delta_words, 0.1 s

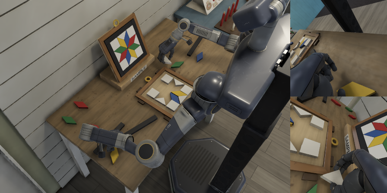R 122 1179 1152, 0 100 0, -87 0 -50, 27, tips 15 25 124, 24 67 125, 6 67 125, -10 41 58, -22 41 52. L -132 1211 584, 1 100 0, -94 1 -35, 28, tips 16 -17 107, 16 -77 108, 6 -43 74, -10 -40 66, -22 -39 59. Base. Camera 1243, 0 80 60, 100 0 0

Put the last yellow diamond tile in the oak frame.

R left 5 down 1 near 19 ccw 13 close 15t501507499i499496499m500496499r500500500l501499501 L left 20 down 7 near 21 tipnear 1 cw 2t500501500i500500500m500500500l500500500 B500500500
